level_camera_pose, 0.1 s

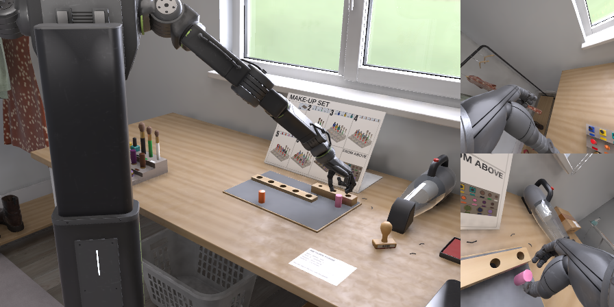R 354 680 1436, 0 100 0, 98 0 -18, 33, tips 13 16 105, 20 62 105, 6 62 105, -8 34 55, -18 33 50. L -489 160 1829, 0 100 0, 13 0 -99, 81, tips 13 10 103, 18 -89 104, 3 -90 105, -11 -90 102, -24 -88 86. Base. Camera 1511, 0 36 93, 100 0 0
R588670609500600500598500482033t500500500i500500500m500500500r500500500l500500500 L378540707500600500513500401081t500500500i500500500m500500500r500500500l500500500 B500500500

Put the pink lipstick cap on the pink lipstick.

R589674609500600500598500482034t500501500m500499500
